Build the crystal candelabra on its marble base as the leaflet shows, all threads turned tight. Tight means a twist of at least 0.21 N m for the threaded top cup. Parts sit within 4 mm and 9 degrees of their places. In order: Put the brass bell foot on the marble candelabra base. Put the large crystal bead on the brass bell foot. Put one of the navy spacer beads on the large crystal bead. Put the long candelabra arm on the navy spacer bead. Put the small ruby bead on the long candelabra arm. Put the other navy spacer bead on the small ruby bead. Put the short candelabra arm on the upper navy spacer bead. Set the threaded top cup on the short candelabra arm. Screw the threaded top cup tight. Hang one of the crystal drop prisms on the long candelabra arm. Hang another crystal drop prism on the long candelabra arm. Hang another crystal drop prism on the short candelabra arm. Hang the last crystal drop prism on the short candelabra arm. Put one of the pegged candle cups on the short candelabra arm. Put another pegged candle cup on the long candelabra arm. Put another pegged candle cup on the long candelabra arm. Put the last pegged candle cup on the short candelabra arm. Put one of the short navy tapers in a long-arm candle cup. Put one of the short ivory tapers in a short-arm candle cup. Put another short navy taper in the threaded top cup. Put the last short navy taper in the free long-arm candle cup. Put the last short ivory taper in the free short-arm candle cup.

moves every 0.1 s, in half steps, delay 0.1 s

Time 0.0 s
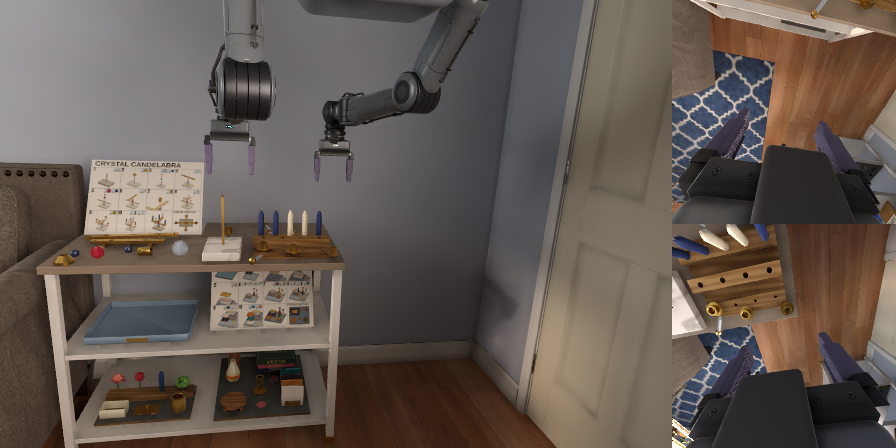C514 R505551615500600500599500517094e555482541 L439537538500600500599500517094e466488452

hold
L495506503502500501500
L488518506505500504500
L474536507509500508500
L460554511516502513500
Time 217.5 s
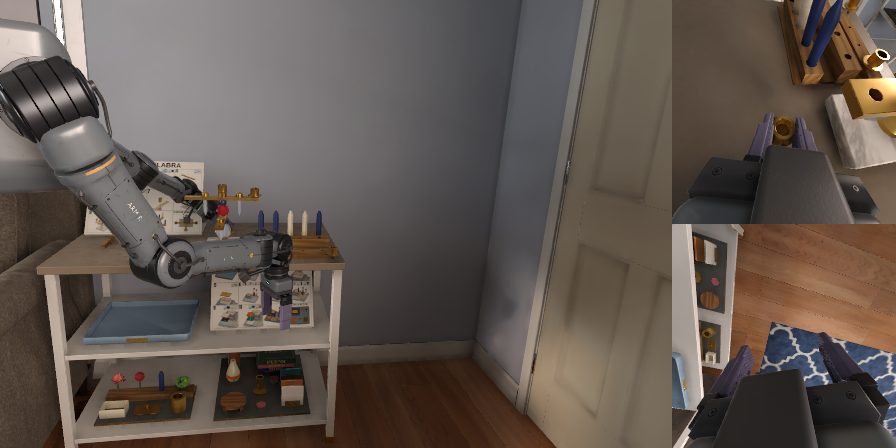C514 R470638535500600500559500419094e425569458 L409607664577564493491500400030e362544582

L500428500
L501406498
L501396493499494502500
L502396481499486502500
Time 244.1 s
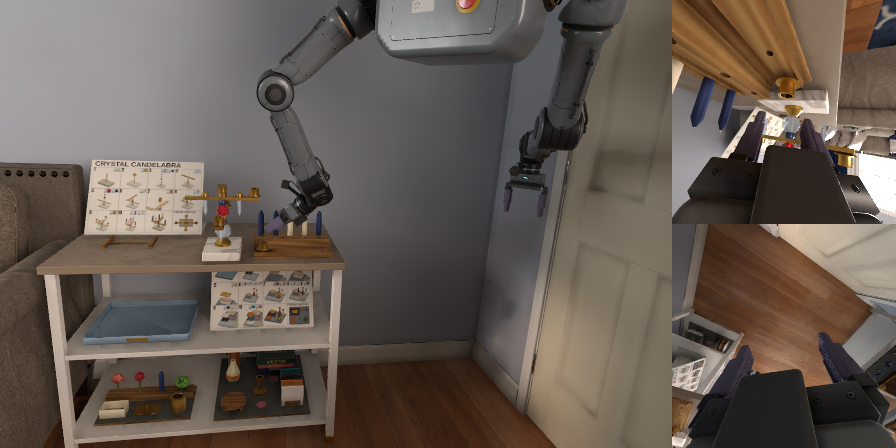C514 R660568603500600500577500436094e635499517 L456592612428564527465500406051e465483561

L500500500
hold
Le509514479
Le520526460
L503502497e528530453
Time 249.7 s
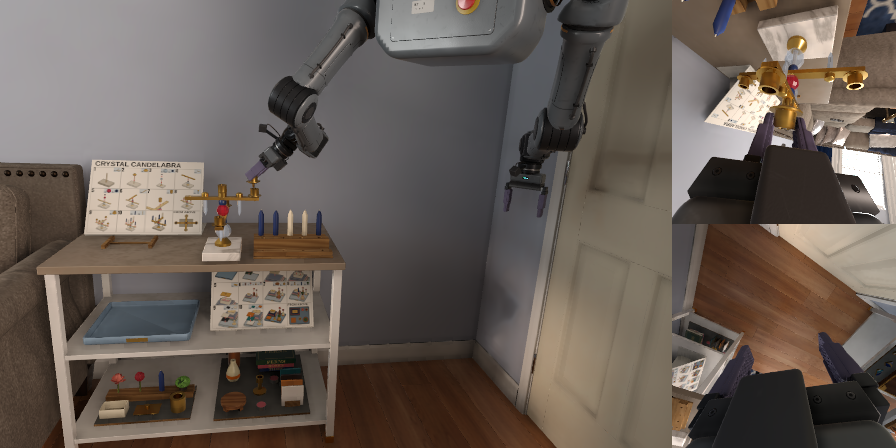C514 R660568603500600500577500436094e635499517 L433547614428568513483501401030e480492527

L387488493498458499500e493516566
L389498494499458502500
L390512493499458504500
L393524495499460504500
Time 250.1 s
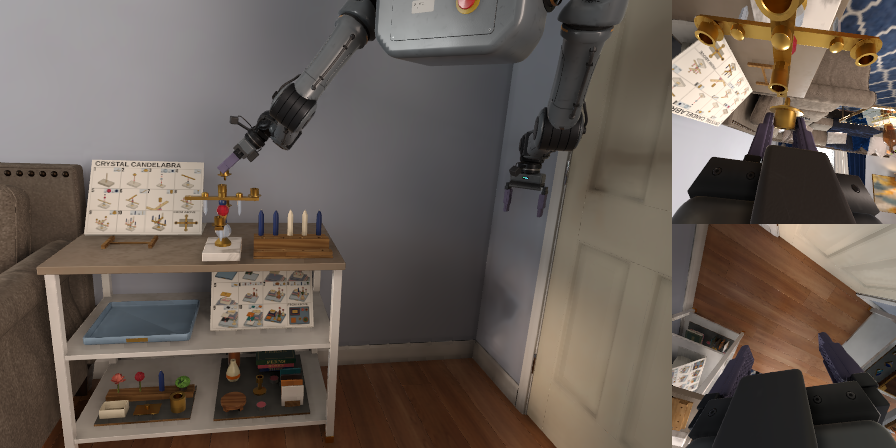C514 R660568603500600500577500436094e635499517 L408546613428569489515500401030e478495544

L407532497498466506500
L426534496498472509500
L448526497499482507500
L470516499499490504500
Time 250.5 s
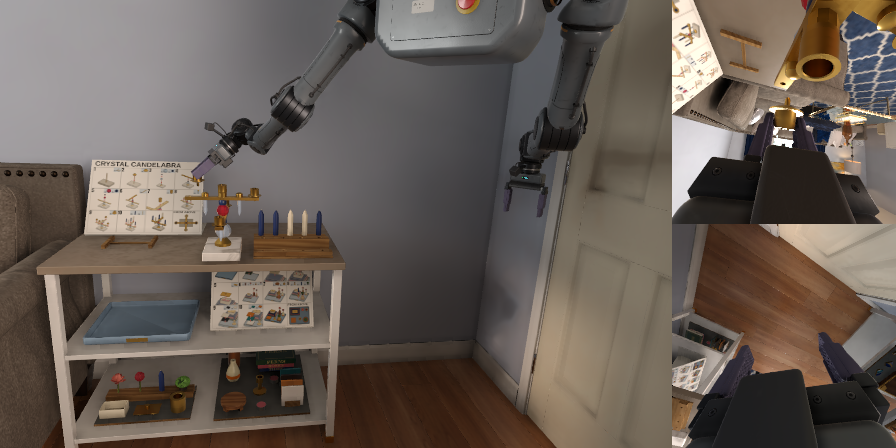C514 R660568603500600500577500436094e635499517 L391552612430566472537499407030e477495559

L484508500500496503500
L493504502
L497502500
hold
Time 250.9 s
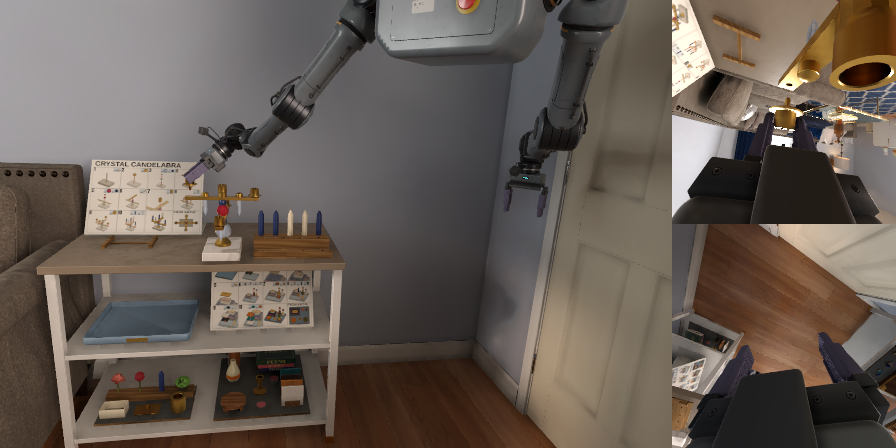C514 R660568603500600500577500436094e635499517 L386554612430564468542500409030e476494565

hold
L500502500
L500508500499498502500
L499514502
L497518503
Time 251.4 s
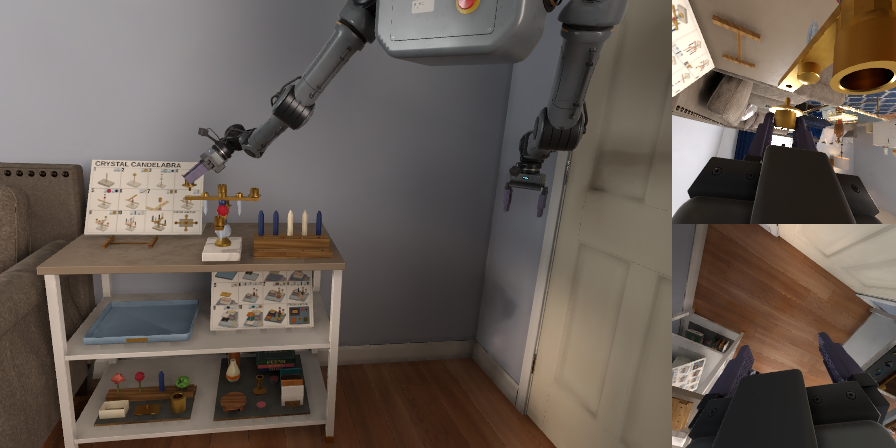C514 R660568603500600500577500436094e635499517 L386556612430564467542500409030e477494567

L499520502
L500520500
L500520500
L502518501
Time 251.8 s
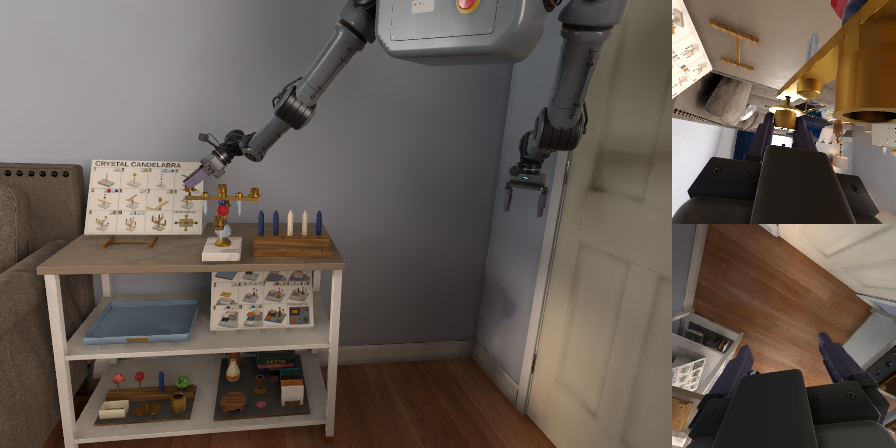C514 R660568603500600500577500436094e635499517 L386560612430564467542500409030e478494569

L500512503
L500508500
L498504499
hold
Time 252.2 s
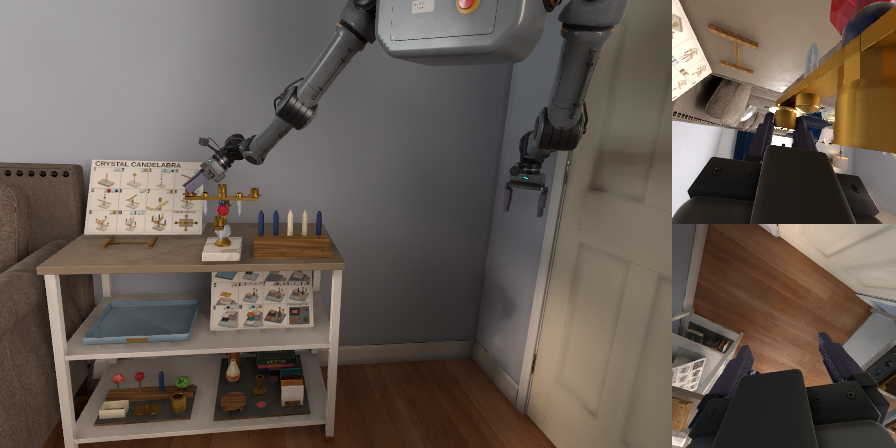C514 R660568603500600500577500436094e635499517 L386563612430564468542500409030e478494571

hold
L500500500499500502510
L500500500499500502509
hold
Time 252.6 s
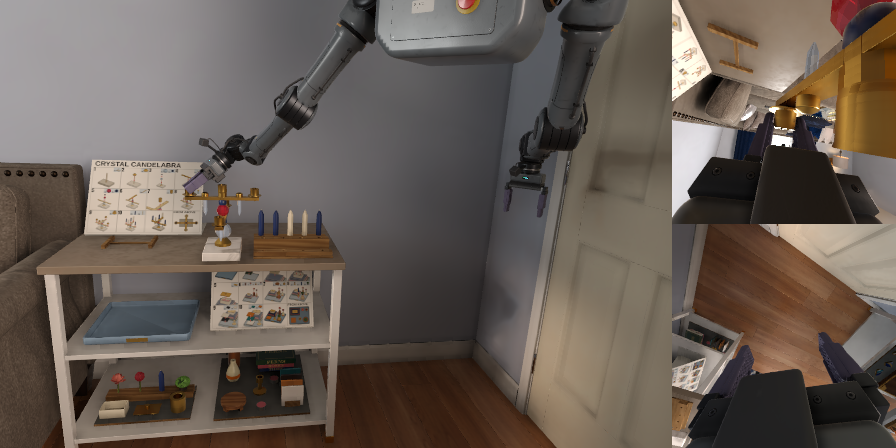C514 R660568603500600500577500436094e635499517 L386563612430563467542500409030e478494571

hold
hold
L506496502
L512490507501502498500
